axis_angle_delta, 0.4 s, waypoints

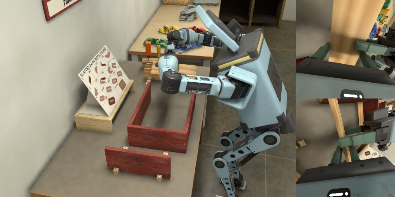R 522 -37 235, -11 69 -71, -12 70 70, 24. L 490 -19 216, 12 -71 -70, 7 -69 72, 91. Base. Camera -59 1610 1117, 35 -76 -55, -92 -39 -3

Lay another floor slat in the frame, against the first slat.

right position: 0.2 -1.0 1.0; rotation: -0.09 -0.15 -0.98 0.2
left position: 0.0 0.0 0.0; rotation: -0.60 0.43 0.67 0.5; gripper: 7.7
base: 0.0 0.0 0.0
